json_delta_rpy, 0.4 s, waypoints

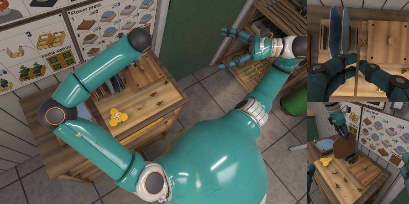R 317 -217 390, 66 67 -34, 74 -65 15, 126, tips 0 -75 146, 12 74 147, -12 74 147. L 505 75 257, 37 0 -93, 0 -100 0, 0, tips 0 7 145, 12 -7 146, -12 -8 146. Base. Camera 83 292 892, 32 -31 -89, -54 -84 10

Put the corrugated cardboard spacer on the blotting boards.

{"right": {"position": {"x": 0.0, "y": -0.2, "z": 0.0}}, "left": {"position": {"x": -74.6, "y": 40.7, "z": 35.7}, "rotation": {"roll": -3.9, "pitch": -0.6, "yaw": 0.8}, "thumb": {"thumb_x": 0.0, "thumb_y": -23.0, "thumb_z": -13.0}, "index": {"index_x": 0.0, "index_y": 18.4, "index_z": -10.2}, "middle": {"middle_x": 0.0, "middle_y": 17.6, "middle_z": -9.5}}, "base": {"forward": -0.2, "left": 0.1, "turn_left": 0.0}}
